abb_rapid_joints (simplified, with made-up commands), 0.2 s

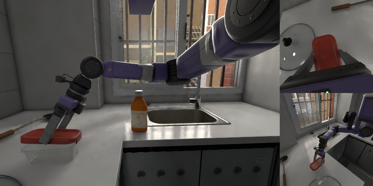R joints 1 73 -90 112 -109 64 19, 556 496 93, -14 51 -85, 99 7 -12, 97. Torso joints 363. Camera 120 217 307, 98 -4 -18, -4 -100 -1
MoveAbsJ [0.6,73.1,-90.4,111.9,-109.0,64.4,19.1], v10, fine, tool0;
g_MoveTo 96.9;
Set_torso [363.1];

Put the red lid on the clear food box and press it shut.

MoveAbsJ [0.2,72.9,-90.6,111.4,-109.5,64.1,19.1], v30, fine, tool0;
g_MoveTo 86.9;
